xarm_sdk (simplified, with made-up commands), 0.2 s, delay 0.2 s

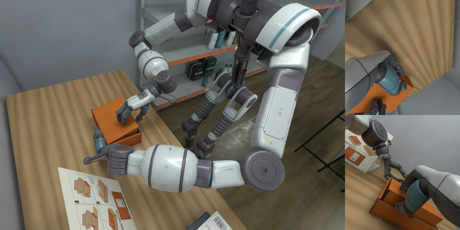R 592 -28 892, 39 -1 -92, 92 -1 39, 48, tips 21 20 154, 30 87 155, 6 90 155. L 742 -30 879, -4 -100 0, -9 1 100, 19, tips 23 -43 150, 30 -80 152, 6 -85 153. Base. Camera 804 499 1562, -46 -51 -73, -83 54 14
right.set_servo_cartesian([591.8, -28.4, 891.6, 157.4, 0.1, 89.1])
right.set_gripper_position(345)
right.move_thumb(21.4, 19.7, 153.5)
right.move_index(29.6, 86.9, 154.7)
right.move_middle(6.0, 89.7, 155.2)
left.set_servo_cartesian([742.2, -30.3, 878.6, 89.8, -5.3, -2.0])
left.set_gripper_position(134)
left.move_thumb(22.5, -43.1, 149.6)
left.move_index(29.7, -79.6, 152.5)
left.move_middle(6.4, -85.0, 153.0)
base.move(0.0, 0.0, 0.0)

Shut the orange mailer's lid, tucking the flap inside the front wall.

right.set_servo_cartesian([581.1, -39.5, 885.1, 173.6, 0.2, 89.2])
right.set_gripper_position(258)
right.move_thumb(21.3, 28.4, 152.6)
right.move_index(29.6, 83.9, 153.7)
right.move_middle(6.0, 85.5, 154.0)
left.set_servo_cartesian([750.7, -15.5, 910.5, 90.4, -15.0, -2.7])
left.set_gripper_position(291)
left.move_thumb(21.2, -28.3, 152.7)
left.move_index(29.7, -88.5, 154.6)
left.move_middle(5.3, -89.4, 155.2)
base.move(-0.1, -0.2, 0.0)
